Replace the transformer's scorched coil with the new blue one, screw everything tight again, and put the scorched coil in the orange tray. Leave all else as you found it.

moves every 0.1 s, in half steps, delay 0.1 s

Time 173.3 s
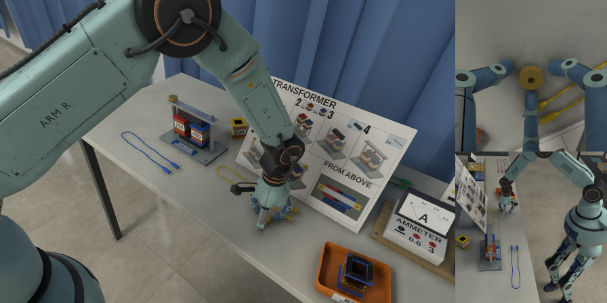C540 R533655363500600500540500592046t500469647i527515647m473515646e483524342

Rt500509500i493496500m507496500
Rt500505498i493496497m506496497
Rt500508496i488493494m511493495
Rt500513493i482490490m517490491
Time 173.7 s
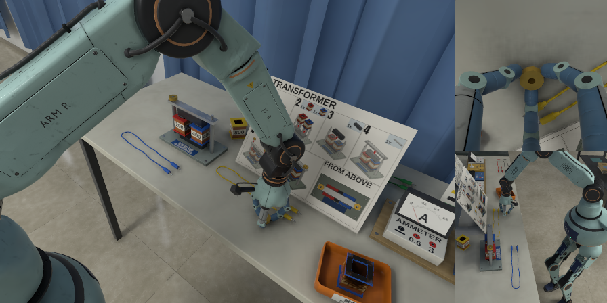C540 R533655363500600500540500592027t500479647i519511647m482511646e483524342

R500494500i484491491m516491492
R498482501500498500500
R492464512500484500500t500511495i485490492
R484444529500458500500m516492492
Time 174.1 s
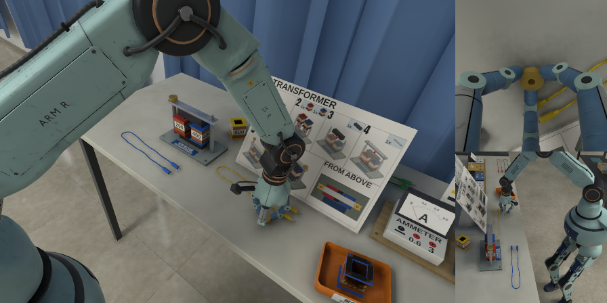C540 R533654363500600500540500592023t500481645i517510646m482510646e482523342

R471432550500430500500
R459424570499406498500
R453426582499396498500t500514494i482489490m518490490
R451428587500392500500
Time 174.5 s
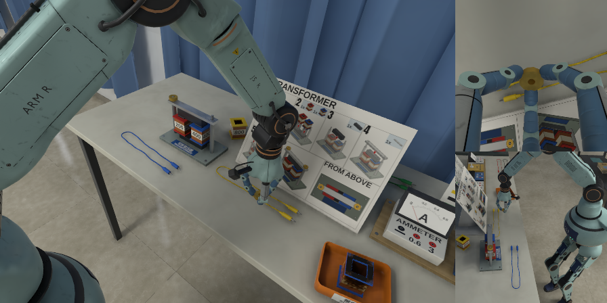C540 R526638375501600500482500598023t500481645i517510646m483510646e470512345

R448430590498390501500
R447434593498388501500i483489490
R447438595500390500500
R447442595501392502500
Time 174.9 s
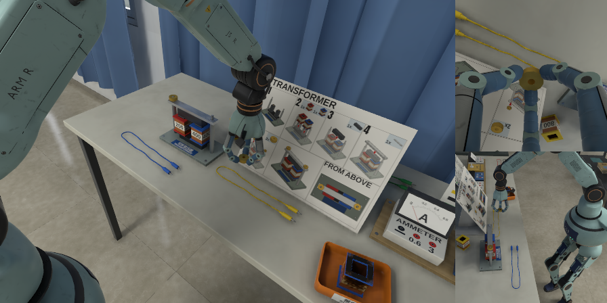C540 R516624393501600499421501561023t500481646i517510646m483510646e462508349

R445444598501390502500
R444450601500388500500
R445462598500392500500
R448476592501400502500
